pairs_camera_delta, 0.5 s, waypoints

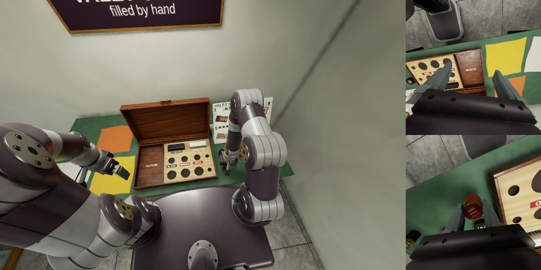R 142 195 836, 0 56 83, -100 -3 2, 41. L -361 157 555, -1 57 82, -98 -17 11, 94. Base. Head -8 55. Camera 1670, 0 -57 -82

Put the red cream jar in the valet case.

R: position x=-40 y=-45 z=-30 rotation rx=+0.4 ry=+0.2 rz=+0.2 grip=-5 | L: position x=-1 y=+0 z=+0 rotation rx=-0.2 ry=-0.4 rz=-0.6 | base forward=+0 left=+0 turn_left=+0.0
